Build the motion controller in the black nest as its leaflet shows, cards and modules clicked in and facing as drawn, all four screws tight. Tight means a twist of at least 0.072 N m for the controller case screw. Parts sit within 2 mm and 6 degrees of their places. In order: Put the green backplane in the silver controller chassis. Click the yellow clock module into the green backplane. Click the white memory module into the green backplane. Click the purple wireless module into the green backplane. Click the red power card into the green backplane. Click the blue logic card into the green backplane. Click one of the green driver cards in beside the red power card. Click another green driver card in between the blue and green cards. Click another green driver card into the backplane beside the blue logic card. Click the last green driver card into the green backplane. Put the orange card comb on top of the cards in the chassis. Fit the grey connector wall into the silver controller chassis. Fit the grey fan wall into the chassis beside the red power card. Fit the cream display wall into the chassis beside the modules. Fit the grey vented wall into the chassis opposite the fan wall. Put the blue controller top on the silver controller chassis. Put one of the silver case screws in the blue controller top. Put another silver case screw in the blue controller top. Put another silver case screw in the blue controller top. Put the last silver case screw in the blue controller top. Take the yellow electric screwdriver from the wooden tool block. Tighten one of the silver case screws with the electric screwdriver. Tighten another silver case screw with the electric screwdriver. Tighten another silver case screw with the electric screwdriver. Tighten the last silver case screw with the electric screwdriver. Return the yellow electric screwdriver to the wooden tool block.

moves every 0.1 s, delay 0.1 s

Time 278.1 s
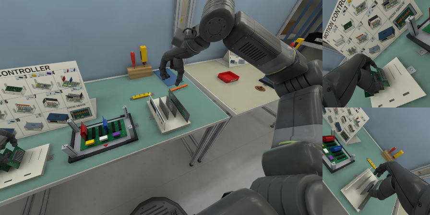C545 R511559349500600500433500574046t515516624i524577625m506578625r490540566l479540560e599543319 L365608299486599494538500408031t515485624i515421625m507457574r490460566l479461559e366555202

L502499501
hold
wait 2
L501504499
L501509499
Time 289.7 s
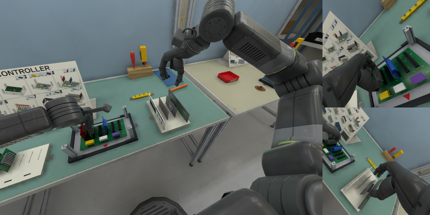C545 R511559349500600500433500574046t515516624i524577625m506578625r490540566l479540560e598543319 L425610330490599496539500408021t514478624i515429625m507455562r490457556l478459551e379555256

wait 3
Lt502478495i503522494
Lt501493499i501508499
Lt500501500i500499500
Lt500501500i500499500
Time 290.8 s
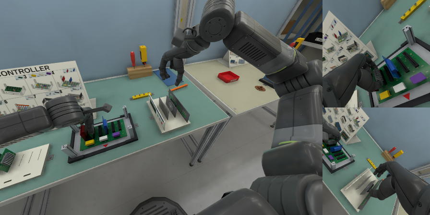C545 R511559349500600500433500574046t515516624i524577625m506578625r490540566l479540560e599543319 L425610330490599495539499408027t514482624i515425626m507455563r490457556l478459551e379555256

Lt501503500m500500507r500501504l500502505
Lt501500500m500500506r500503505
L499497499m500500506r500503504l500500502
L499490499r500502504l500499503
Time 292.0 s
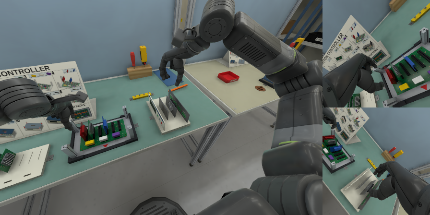C545 R511560349500600500433500574046t515516624i524577625m506578625r490540566l479540560e599543319 L408594321489599495539500408032t515486624i515421625m506456574r490460566l479461559e371548240

L443510470e484507444
L443512470
L443511470500500501500
L443512470
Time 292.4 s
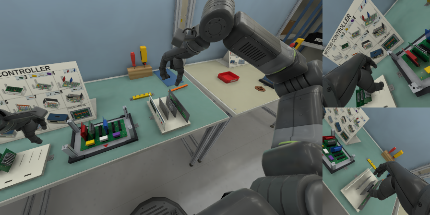C544 R511560349500600500433500574046t515516624i524577625m506578625r490540566l479540560e599543319 L384599309488599495539500408032t515486624i515421625m506456574r490460566l479461559e366552217

L444512471500500502500
L448513473
L455513476
L470513484
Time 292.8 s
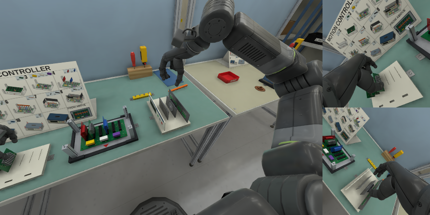C544 R511560349500600500433500574046t515516624i524577625m506578625r490540566l479540560e599543319 L362604299487599495539500408032t515486624i515421625m506456574r490460566l479461559e367555200

L484512491
L494508497
L499503499
hold
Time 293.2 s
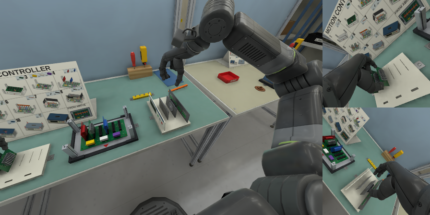C544 R511560349500600500433500574046t515516624i524577625m506578625r490540566l479540560e599543319 L358608296487599495539500408032t515486624i515421625m506456574r490460566l479461559e367555198

hold
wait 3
L502498501
hold
hold
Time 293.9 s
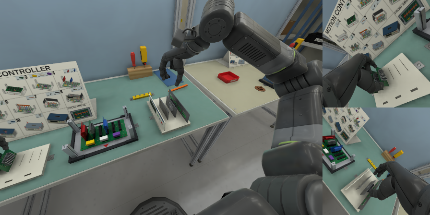C544 R511560349500600500433500574046t515516624i524577625m506578625r490540566l479540560e599543319 L358608297487599495539500408032t515486624i515421625m506456574r490460566l479461559e367555198

hold
L500506500499501501500
L500513501
L500515501
L500512500
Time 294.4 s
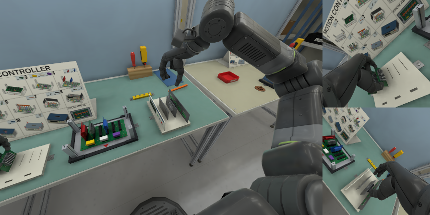C544 R511560349500600500433500574046t515516624i524577625m506578625r490540566l479540560e599543319 L358612297486599494538500408032t515486624i515421625m506456574r490460566l479461559e367556199

L501507499
hold
L501499500
Lt500497500i500503500
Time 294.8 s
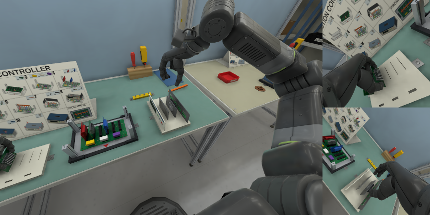C544 R511560349500600500433500574046t515516624i524577625m506578625r490540566l479540560e599543319 L358614297486599494538500408032t515486624i515421625m506456574r490460566l479461559e367556199

Lt500495500i500505500
Lt500495500i500505500
Lt500496500i500505500
Lt500496500i500505500
Li500505500
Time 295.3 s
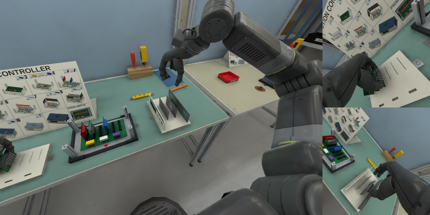C544 R511560349500600500433500574046t515516624i524577625m506578625r490540566l479540560e599543319 L358614297486599494538500408024t515481624i515426626m506456574r490460566l479461559e367556199

Lt500501500i500501500
Lt501491499i501511498m500500499r500500499l500500499
Lt501480495i502521494m501500497r500500497l501500498
Lt502472492i503528491l501499497
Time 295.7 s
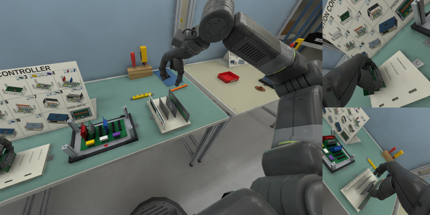C544 R511560349500600500433500574046t515516624i524577625m506578625r490540566l479540560e599543319 L358614297486599494538500408021t515479624i515429625m506456573r490460565l479461558e367556199

Lm500500497r500500497
L501494499t503471491i505528490m500500497r500500497l501500497
L500489500m500500497r500500497l500500498
L500486500m500500497r500500497l500500498
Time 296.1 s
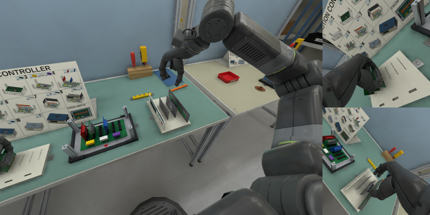C544 R511560349500600500433500574046t515516624i524577625m506578625r490540566l479540560e599543319 L358613297486599494538500408020t516478624i518429626m506456569r491460561l479461555e367556199

L501486500i502529490m500500497r500500497l500500498
hold
Lm500500497r500499497l500499498
hold
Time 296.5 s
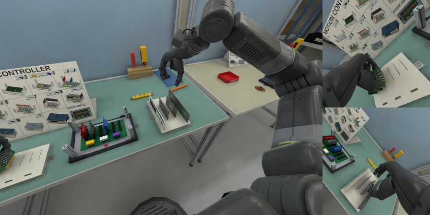C544 R511560349500600500433500574046t515516624i524577625m506578625r490540566l479540560e599543319 L358609297486599494538500408020t514478624i519429626m506456566r491460558l479460553e367556199

Lt505472492m500499497
L501498500t506472492r499499499l500499499
hold
L501494500
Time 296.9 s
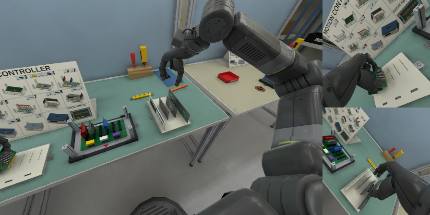C544 R511560349500600500433500574046t515516624i524577625m506578625r490540566l479540560e599543319 L358609297486599494538500408021t515478624i519430626m506455563r490458556l478459551e367556199

L502487500r500498499l500499500
L510479504
L523474511500499501500e498493516
L538473518499499502500e497490528
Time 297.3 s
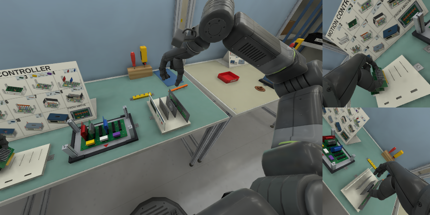C544 R511560349500600500433500574046t515516624i524577625m506578625r490540566l479540560e599543319 L363602299486599494539500408021t516478624i519430626m506455563r490457556l478458551e367554201

L547475523498499502500e498489539
L552478526498498502500t505471491e499489545
L554479527499498502500e503487552
L553481526498498502500
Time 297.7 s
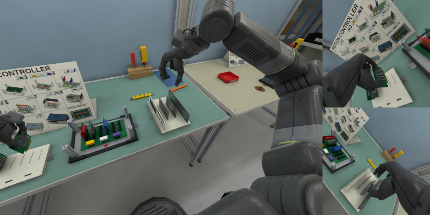C545 R511559349500600500433500574046t515516624i524577625m506578625r490540566l479540560e599543319 L383593309483598492541500409021t517478624i519430626m506455563r490457556l478458551e366549219

L553480525498498502500
L554479526
L554479525499499502500e522481556
L554480525498498502500e528480557
